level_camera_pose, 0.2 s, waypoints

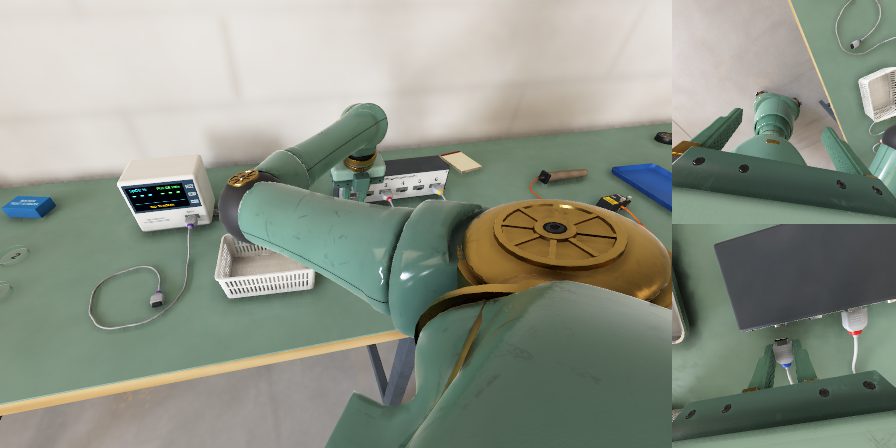R 42 449 596, -4 98 17, 98 0 20, 24. L -273 160 68, 0 100 0, 51 0 86, 110. Camera 492, 0 66 75, 100 0 0
R510612399496598517598500520024 L432540267500600500551500586110

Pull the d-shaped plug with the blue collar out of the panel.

R509605397496598517598500520000
